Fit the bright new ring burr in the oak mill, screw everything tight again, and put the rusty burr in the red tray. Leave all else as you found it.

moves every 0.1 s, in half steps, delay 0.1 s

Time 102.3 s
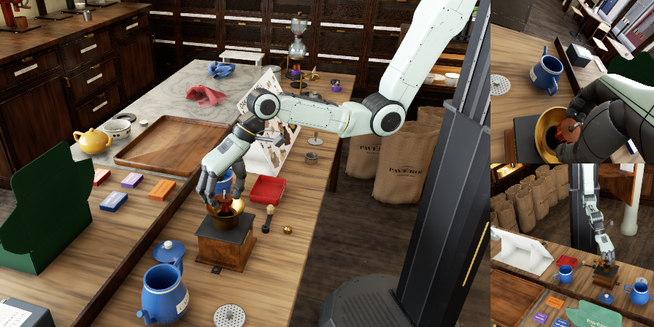C531 R486653468500600500407500463046t519524649i531588650m508589650r487548579e594612505

R501500498502562501500
R501500498501564498500
R500502500501564498500
R498502499503566500500
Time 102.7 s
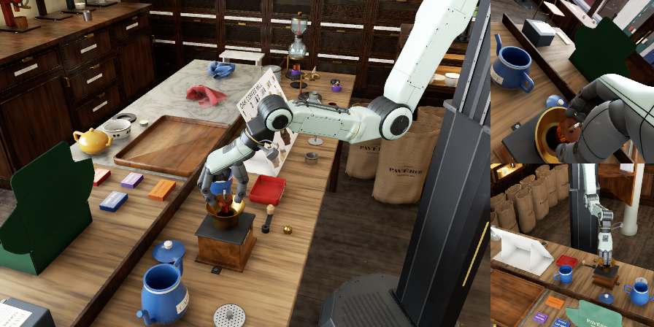C531 R486653468500600499401500516046t519524649i531588650m508589650r487548580e595612501

R498502499503568500500
R500500497501570498500
R501500498501572498500
R501500498501576498500
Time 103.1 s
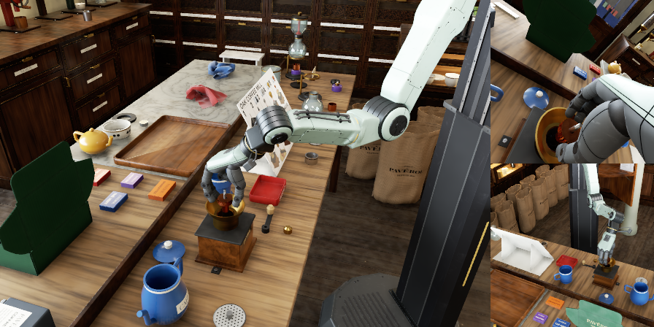C531 R486653468500600499419500559046t519524649i531588650m508589650r487548580e588607493

R500500500501578498500
R498500499501580498500
R500500500501576498500
R500498500501572498500
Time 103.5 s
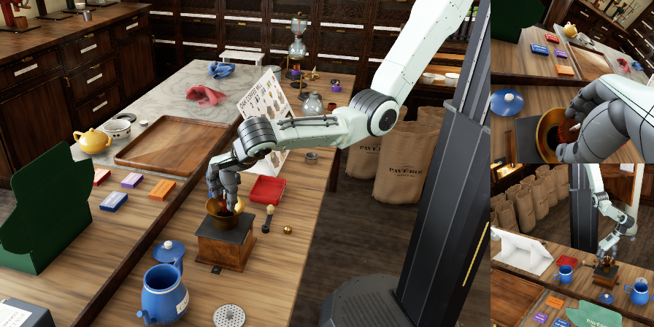C531 R486653468499600499466500594046t519524649i531588650m508589650r487548580e574596483

R500498500501556498500
R500498500500528497500
hold
R502498501
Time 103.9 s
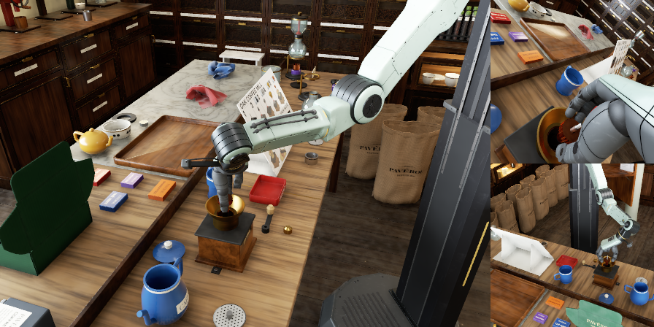C531 R486653468500600500498500600046t519524649i531588650m508589650r487548580e566588480

hold
Rt500504500i500497500m500497500
Rt500506500i500495500m500495500
Ri500495500m500495500
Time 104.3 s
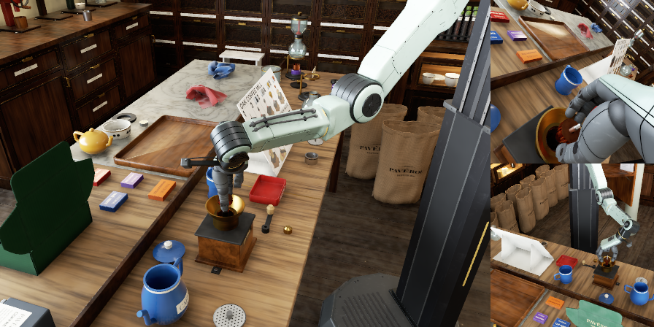C531 R486653468500600500498500600043t519525649i531587650m508587650r487548580e566588480

R500500500500498500500t500505500i500495500m500495500
Rt500500499i500495500m500495500
R502500501i500495500m500495500
Rt500501500i500499500m500499500
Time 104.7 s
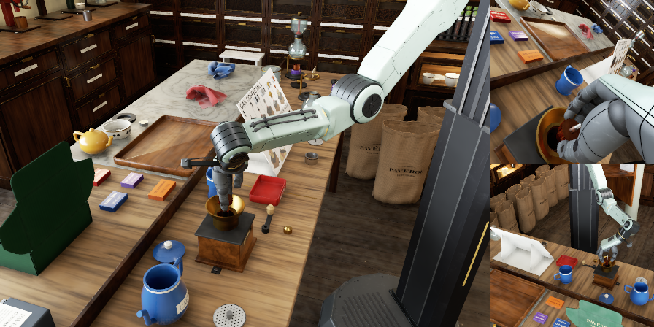C531 R486653468500600500497500600034t519528649i531581650m508581650r487548580e566589480

R500500500500498500500t501508499i499498499m500498499r500500499
Rt501515498i499496499m500496498r500500497
Rt501518496i499494498m500493497r500500496
R500500500500486500500i499493498
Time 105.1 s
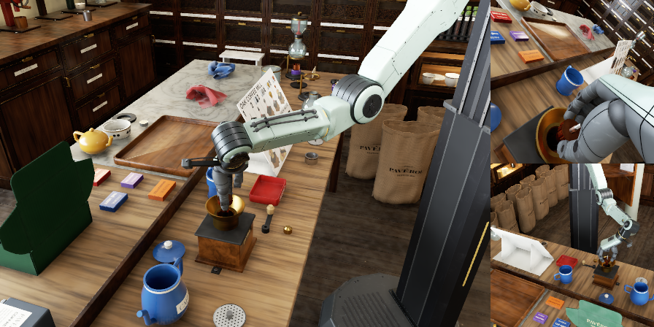C531 R486653468500600500496500600032t520530649i531581650m508581650r487548577e567589480

R500500500500460500500i499492498m499492497r500500497
R500500500500440500500r500500497
R502500501500428500500r500500497
R502500501500422500500r500501497
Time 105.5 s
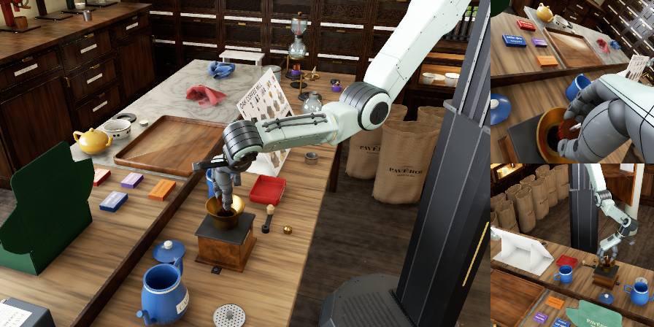C531 R486653468501600500463500593031t520531649i531580650m508581650r487548574e577599485

R500500503500420503500r500501497
R500500503499422502500
R500500503499424502500r500501497
R499500502499428502500
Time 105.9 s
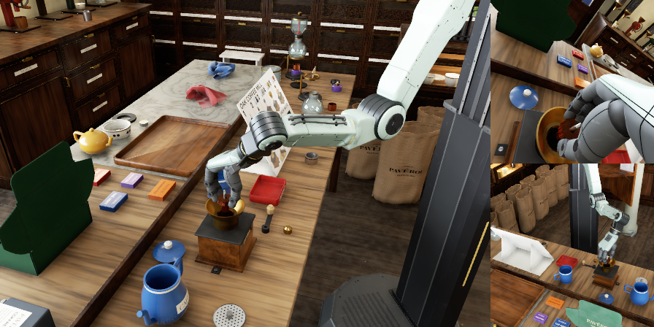C531 R486653468501600500417501556031t520530649i531580650m507581650r487549570e590609495

R499500502499432502500
R499500502500434500500t499516496r500501498
R499500502500434500500
R499500502499436502500
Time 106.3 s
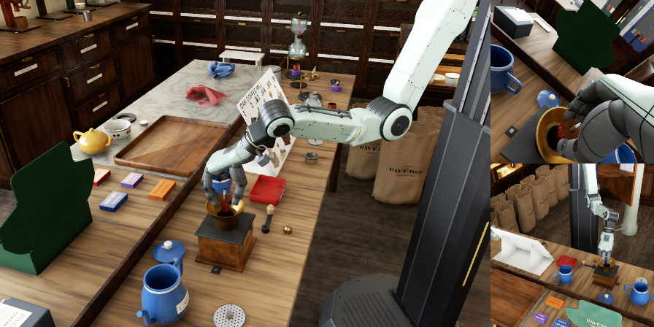C531 R486653468501600501400500508031t520530649i531580650m507581650r487551568e595612502

R499500502497438500500
R499500502498438499500
R499500502498438499500
R497500500498436499500
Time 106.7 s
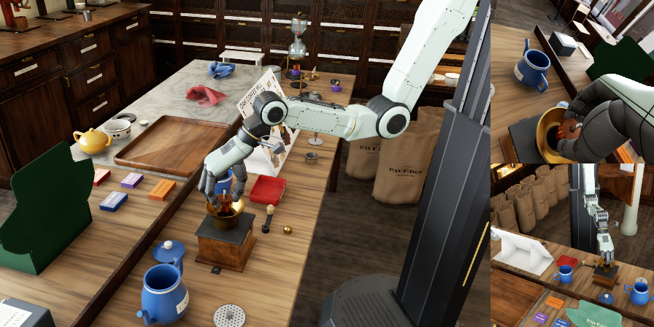C531 R487653468500600501408500461031t520531649i531580650m507581650r487551567e593612506

R497500500498436499500
R499500502498434499500
R497500500498430499500
R497500500498428499500
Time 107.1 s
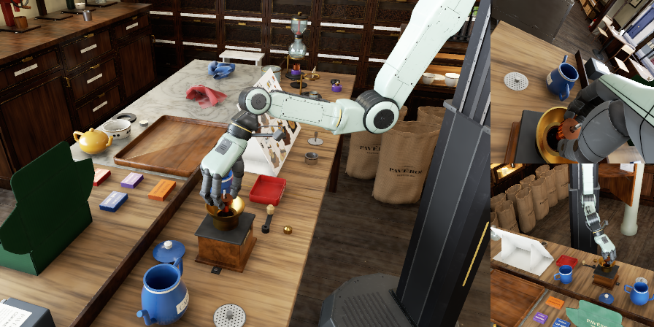C531 R487653468500600501443500418031t520530649i531580650m507581650r487551567e584608508

R497500500498426499500
R497500500498422499500t498516496m501493498r500501500
R497500500500422497500
R497498500500426497500
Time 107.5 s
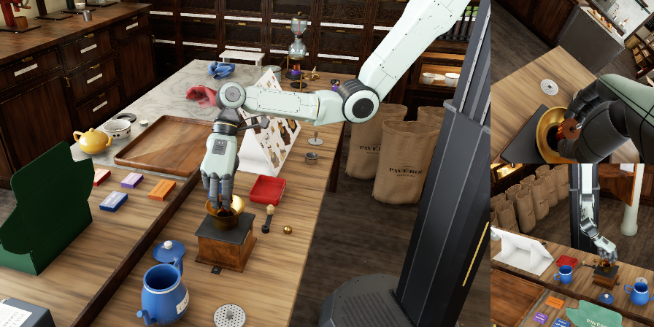C531 R487653468499600500490500400031t520531649i531580650m508581650r487552567e568598508

R497498500500434497500
R498498499501458498500
R498498499500484500500
hold
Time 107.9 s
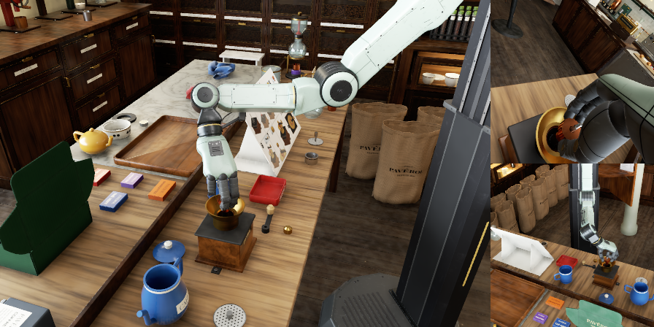C531 R486653468500600500529500404031t519531648i531580650m509581650r487552567e558589506

hold
Rt499512497i499494498m500494498
Rt500505499i500498499m500498499
R498500499501502498500t500499500i500501500m500501500
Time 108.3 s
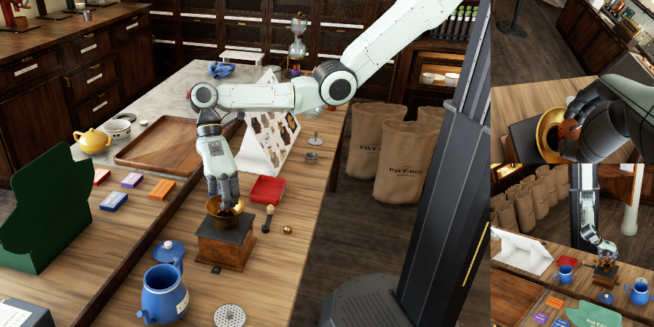C531 R486653468500600500530500404032t519530649i531581650m509582650r487552567e557589507

R498500499501506498500
R498500499500530500500t500499500i500501500m500501500
R500500500500556500500m500501500
R502500501500570500500t500498500i500502500m500503500
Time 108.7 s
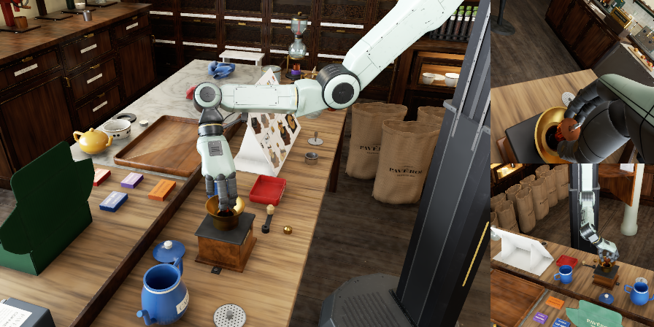C531 R486653468500600500508500400036t519528649i532583650m509583650r487552567e564595508

R502500501500576500500t500495500i499506500m500506500r500499503
R503500500499578502500t500495500i499506500m500505500r500498506
R501500498499576502500t500497500r500499507
R501502498500574500500i500501500r500499507
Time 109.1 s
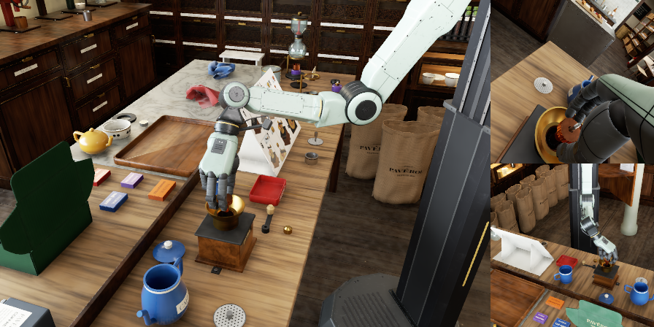C531 R486653468500600500452500412046t519523649i531588650m509588650r487550572e580606509

R500502500500570500500r500499506
R502500501502568501500r500498505
R501500498502566501500
R501502498502562501500
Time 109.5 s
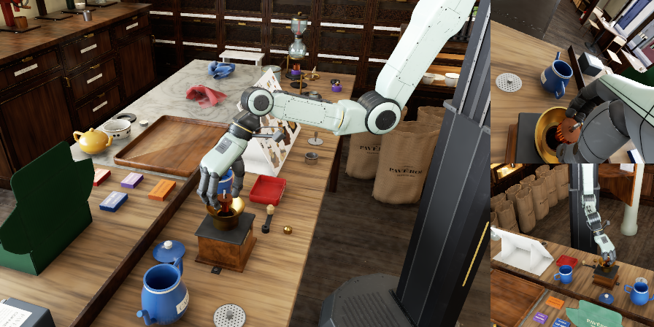C531 R486653468501600500414500448046t519523649i531588650m509589650r487548579e592611507

R500502500502562501500r500500501
R500502500502562501500
R498500499502562501500
R501500498500562500500
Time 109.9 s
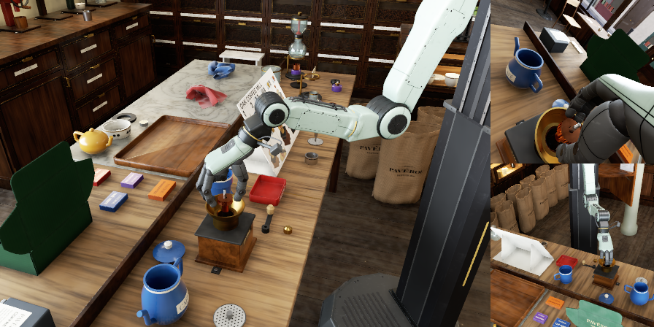C531 R486653468500600500400500499046t519523649i531588650m509589650r487548580e596612503

R501500498500564500500
R500502500501566498500
R500502500501568498500
R500502500503570500500
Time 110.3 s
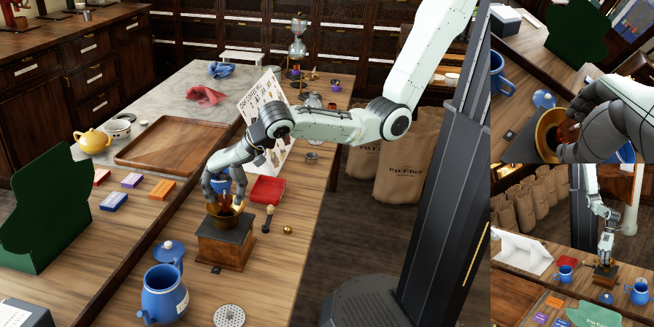C531 R486653468500600499409500542046t519523649i531588650m509589650r487548580e592610497

R498500499503574500500
R500500497501576498500
R501500498501578498500
R500500500501580498500
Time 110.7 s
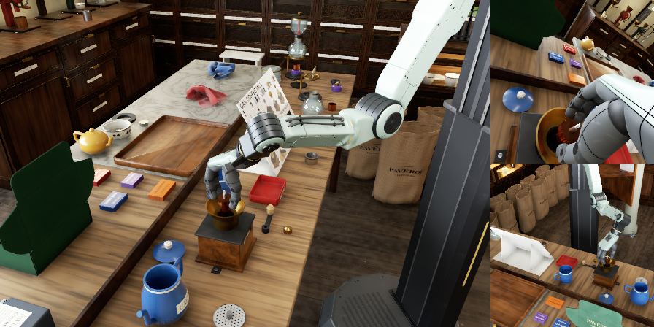C531 R486653468499600500446500584046t519523649i531588650m509589650r487548580e581602488

R500498500500576497500
R500498500500570497500
R502498501502552497500
R502498501502526497500
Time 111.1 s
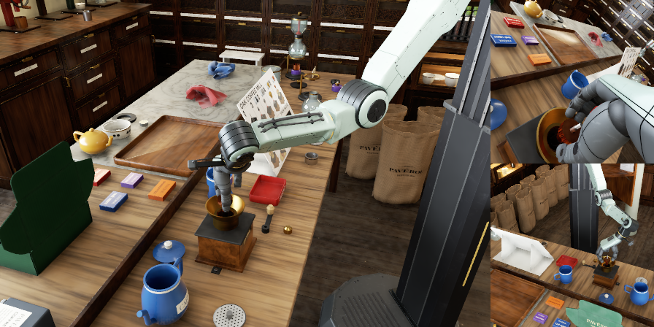C531 R486653468499600500494500600046t519523649i531588650m509589650r487548580e567590480

hold
R502498501498500499500
R500500500
hold
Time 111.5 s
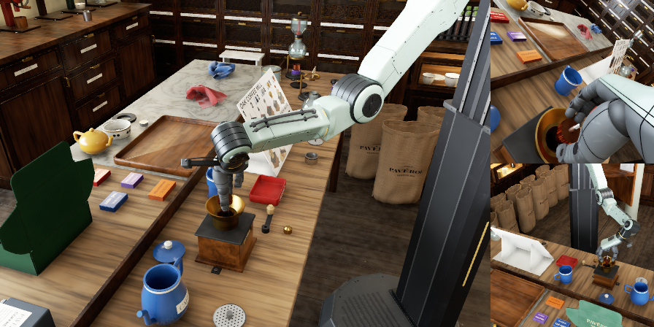C531 R486653468500600500497500600046t519523649i531588650m509589650r487548580e566589480

hold
hold
Rt500502500i500499500m499498500
Rt500505500i500496500m499494500
